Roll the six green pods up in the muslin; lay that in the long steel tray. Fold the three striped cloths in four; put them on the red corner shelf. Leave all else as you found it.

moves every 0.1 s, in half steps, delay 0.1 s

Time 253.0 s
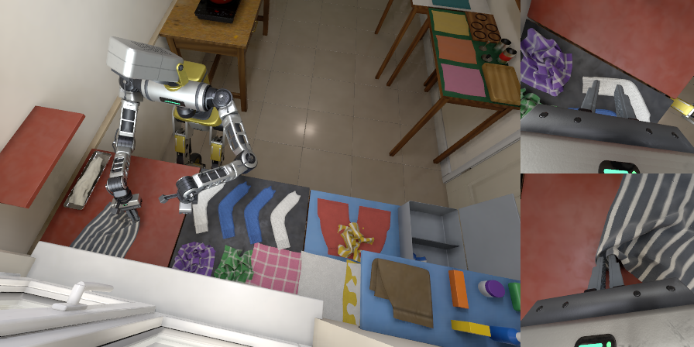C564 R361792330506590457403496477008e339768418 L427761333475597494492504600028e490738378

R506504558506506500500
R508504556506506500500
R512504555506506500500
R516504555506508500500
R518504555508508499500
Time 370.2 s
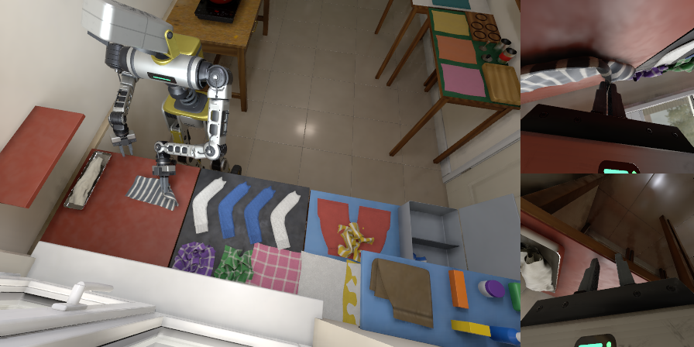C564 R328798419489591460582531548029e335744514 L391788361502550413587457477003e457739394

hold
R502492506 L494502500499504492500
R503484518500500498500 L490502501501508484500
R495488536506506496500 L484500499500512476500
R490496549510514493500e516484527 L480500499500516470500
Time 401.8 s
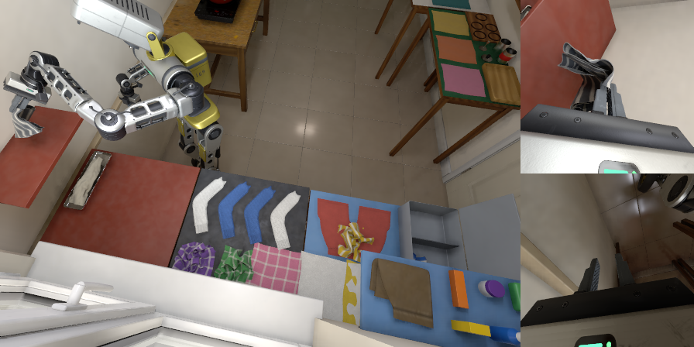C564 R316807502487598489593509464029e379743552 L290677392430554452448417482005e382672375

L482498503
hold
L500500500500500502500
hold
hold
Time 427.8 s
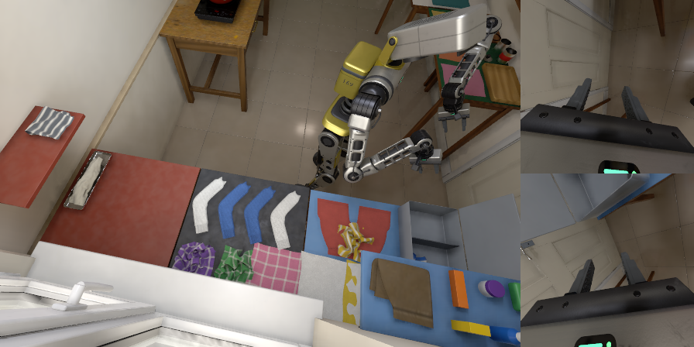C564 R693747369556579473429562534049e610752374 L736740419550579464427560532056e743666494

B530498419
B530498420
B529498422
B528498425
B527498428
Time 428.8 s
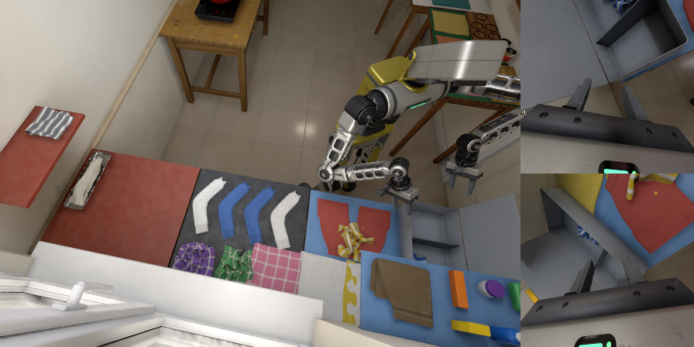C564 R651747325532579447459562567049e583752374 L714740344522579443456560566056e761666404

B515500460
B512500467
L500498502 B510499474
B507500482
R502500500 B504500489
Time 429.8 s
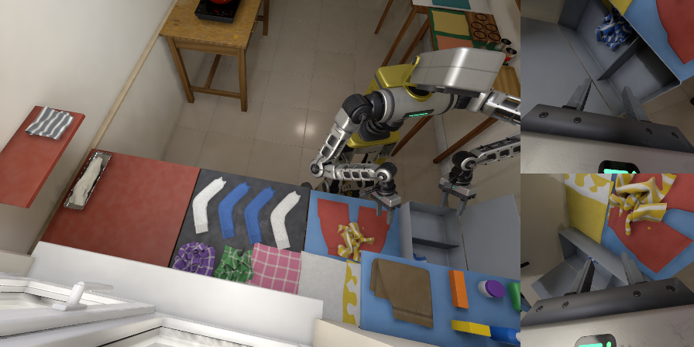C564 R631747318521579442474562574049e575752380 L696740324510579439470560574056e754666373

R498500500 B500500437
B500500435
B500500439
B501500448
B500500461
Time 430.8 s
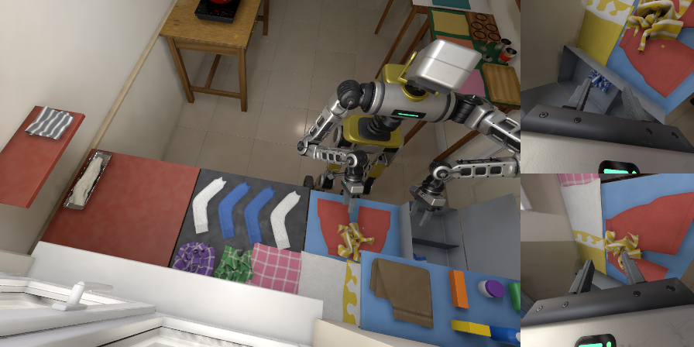C564 R597747329502579438498562579049e563752406 L661740315491579439494560579056e731666344

R500500500
hold
hold
R504504500502492502500 L504502496502496502500
R510510497504484506503 L509504491504492504500
R514516495507478510500 L513508485506490504500
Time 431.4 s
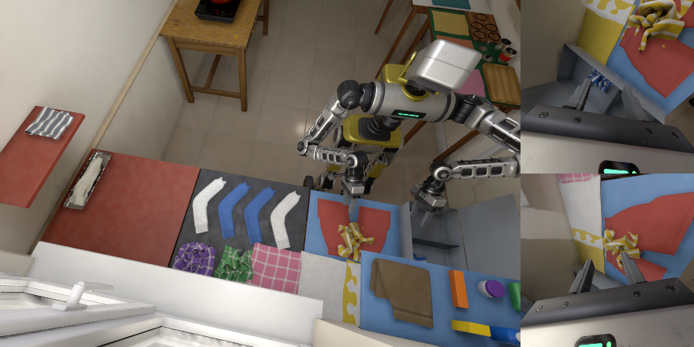C564 R598748329503579439494561579049e562752405 L662740314491579440492560580056e732666344

R516520495511474509500 L515508481508488505500
R516522495511470509500 L517508481508486505500
R516522495511470511500 L519508481508486505500
R518520495511470511500 L517510483508486505500
R518520495509470509503 L517508481508486505500
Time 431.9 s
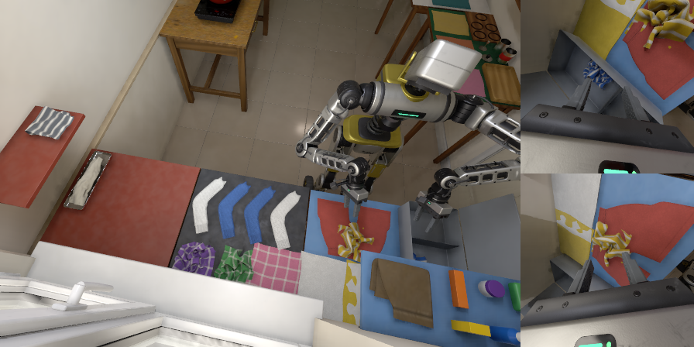C564 R603754328510585449467551579052e561749402 L666742309494584445479552583056e735669345

R518522495509470509500 L517508481508486505500
R516520497511470511500 L517508483508486505500
R516520497511470511500 L517510481508486505500
R518520495511470509500 L517510481509486507500
R518520495511470509500 L517508481509486507500
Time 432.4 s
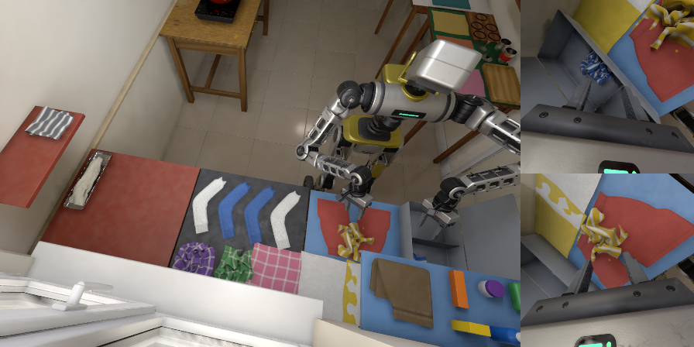C564 R607759326514591461440539570055e560746396 L671745304497588452465544583056e738671346

R516520495509472509503 L517508481506486506500
R514520495509472509500 L517508483508486505500
R514520497511470511500 L517508483508486505500
R516520497511470511500 L517508481508486505500
R516520495511470509500 L517508481508486505500e500500500
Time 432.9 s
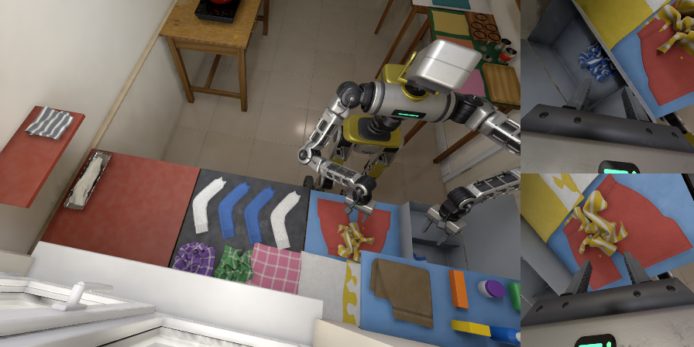C564 R612765325514596474419526553058e561744389 L675747299498591459452535580056e740673346

R514520495511470509500 L517508481508486505500
R514520497509470511503 L515508481508486505500
R514520495509470511500 L515510483508486505500
R514520495511472509500 L517508483508486505500
R514520495511472509500 L517508481506486506500
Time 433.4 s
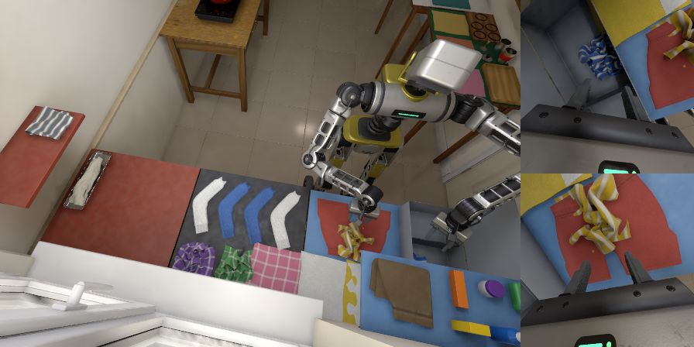C564 R616771324509599488405513529061e565740382 L680750294498594466439526575056e740674346

R514518495509470511500 L517508481506486506500
R514518495509470511500 L515508483508486505500
R514518495509472509503 L515508483508488505500
R510514495509478507500 L511506485506490506500
R506510498506484506500 L507504489504492504500
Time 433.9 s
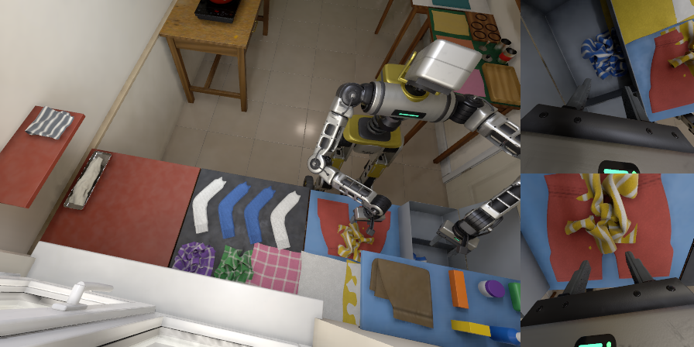C564 R619776322502600498400502503064e570737376 L684752289496596473429517569056e740677346

L504502496
hold
hold
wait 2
R500510500500498500500 L506514500504496500500
R500520502 L512530497508492499500
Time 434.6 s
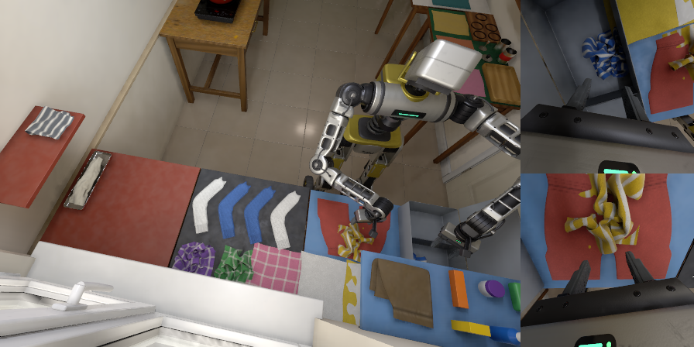C564 R620777322500600500400500498064e572736374 L685752288496597474427515567056e740678346

R500528502500498500500 L516544497514490499500
R500532500500498500497 L520552497516486499500
R500534500500496500500 L520554497516484501500e479522488
R502536502e498504504 L520556497516484501500e477526488
R500536504500496500500 L522554494516484499500
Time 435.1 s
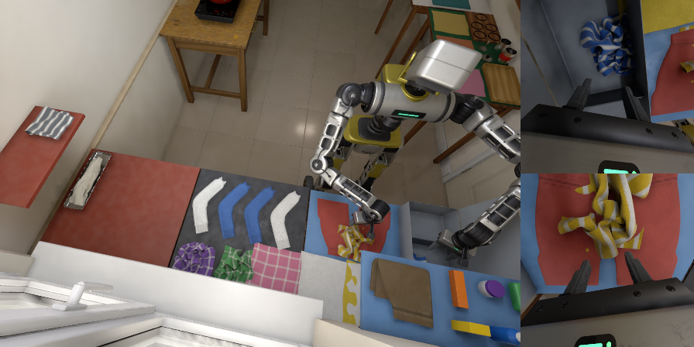C564 R620784322500600500400500495061e572738376 L689764287499599486420507560056e736684343

R500534502 L520554497516486499500
R502528502500498500500 L516542497512488499500
R500518500 L512528499508492499500
R500508500 L506514500504496500500
hold
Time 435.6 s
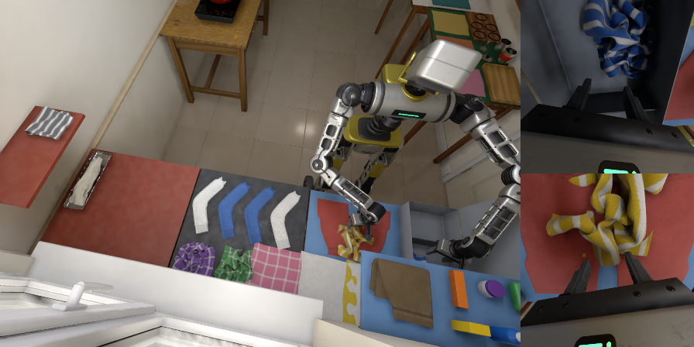C564 R620793323500600500400500493061e573739377 L694777286500600499413500550056e731692341

hold
R500502500 L498512498500500500497
L498526496500500500494
R500504500 L498540496
R500504500 L498548496
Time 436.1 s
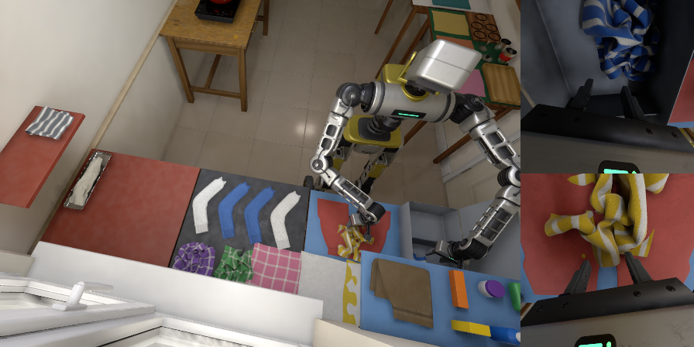C564 R620793323500600500400500493061e573740377 L694780286500600500413500549050e729694340

R500506500 L498552498
R500506500 L498550496500500500496
R500504500 L500540496
R500502500 L498526498
L498512500
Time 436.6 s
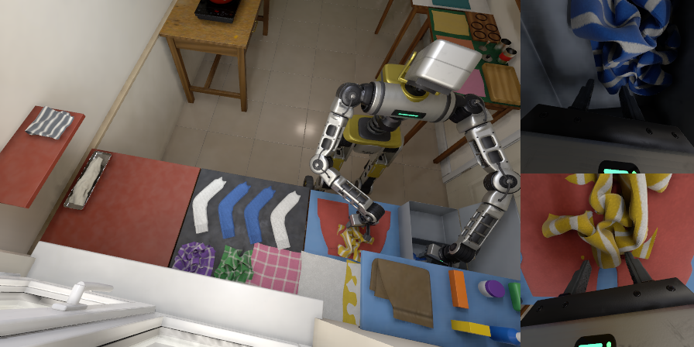C564 R620795323500600500400500493061e573740377 L693793285500600500413500549046e724703340

hold
hold
hold
R500502500
R500504500
R500506500
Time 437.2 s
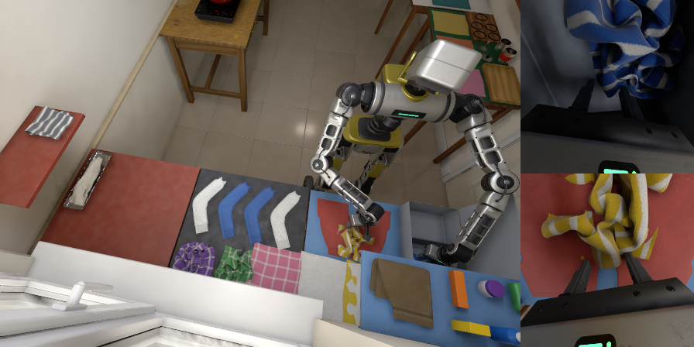C564 R620795323500600500400500493061e573740377 L693795285500600500413500549046e723704340

hold
R500504500
R500506500
R500506500
R500504500
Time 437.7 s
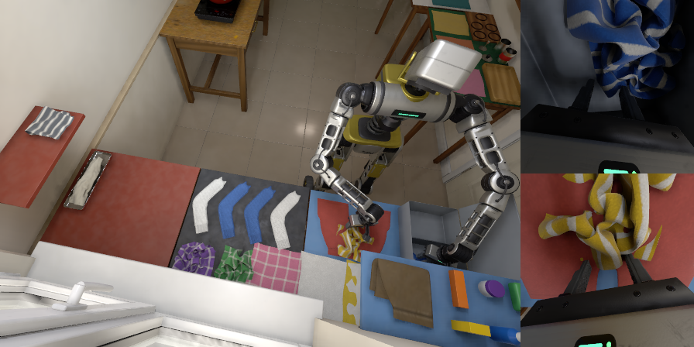C564 R620796323500600500400500493061e573740378 L693795285500600500413500549046e723704340

R500504500 L500502500
R500504500
R500504500
R500504500
R500504500 L500500500
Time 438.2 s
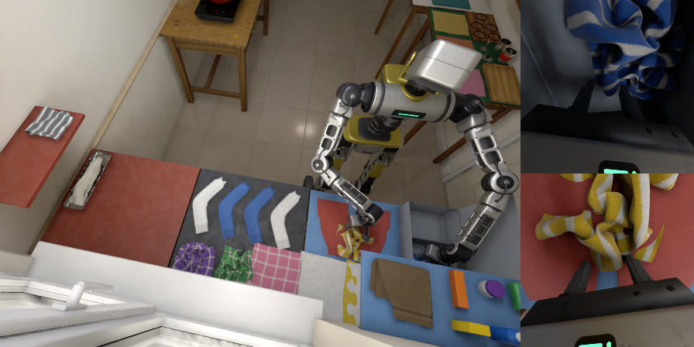C564 R620798323500600500400500493061e574740378 L693795285500600500413500549046e723705340

R500504500
R500506500
R500506500
R500500500
hold
hold
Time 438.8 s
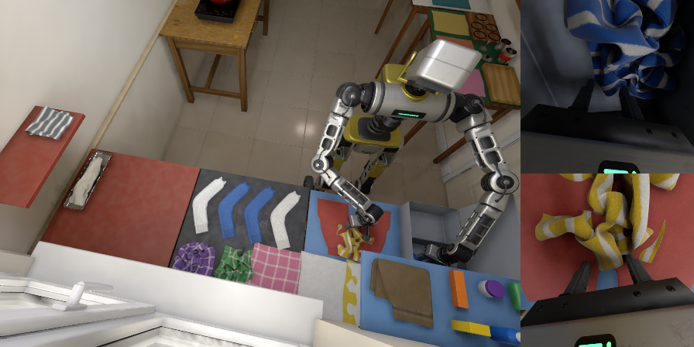C564 R620798323500600500400500493061e574741378 L693795285500600500413500549046e723705340

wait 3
R500496500500498500500 L500502500
R500492500498498500490 L500504500
R502492500 L500506500
R500498500500500498491
R500500500 L500504500
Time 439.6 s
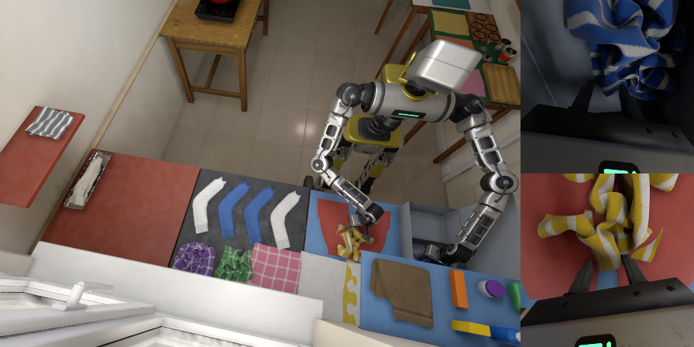C564 R620797323500600499400500492051e573740378 L693795285500600500413500549046e723705340

hold
hold
R500500500500500500490
hold
hold
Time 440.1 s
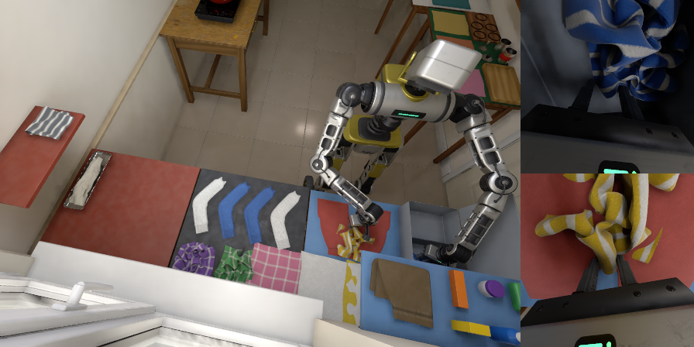C564 R620797323501600500400501492033e573741378 L693796285500600500413500549046e722705340

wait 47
R500500500500500500490
hold
R500500500500500500491
R500500500500500500490
hold
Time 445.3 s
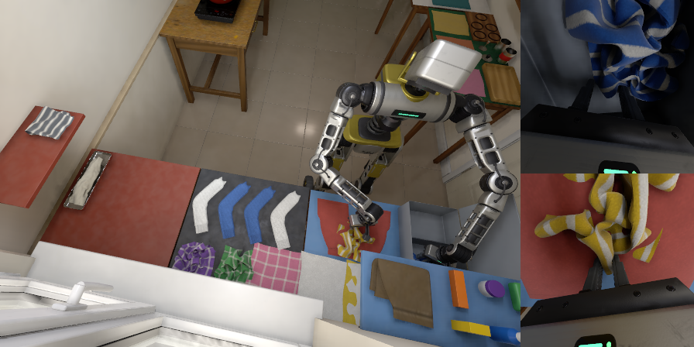C564 R620797323501600500400501492019e573741378 L693796285500600500413500549046e722705340

R500500500500500500497
hold
hold
R500500500500500500494
hold
R500500500500500500495
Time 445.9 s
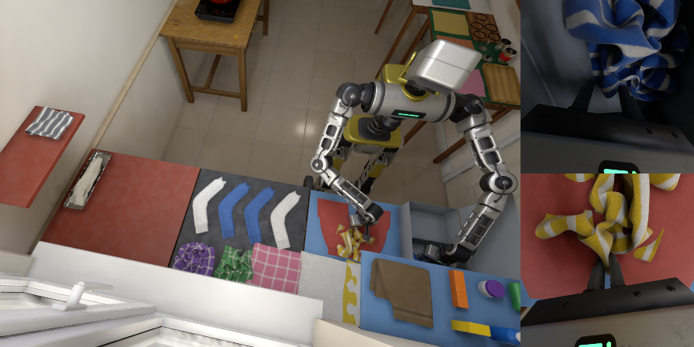C564 R620797323501600500400501492010e573740378 L693796285500600500413500549046e722705340

R500500500500500500495
R500500500500500500495
hold
hold
hold
L500504500
L500508500
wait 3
L500502500
hold
L498504500
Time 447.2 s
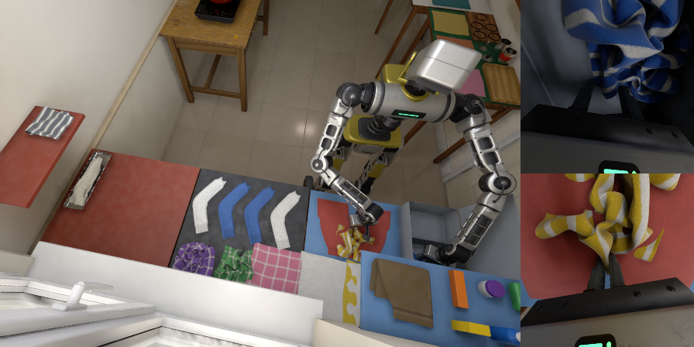C564 R620797323501600500400501492010e573740378 L693797285500600500413500549045e722706340

L498502500500500500492
L500502500
hold
hold
L500504500500500500495
hold
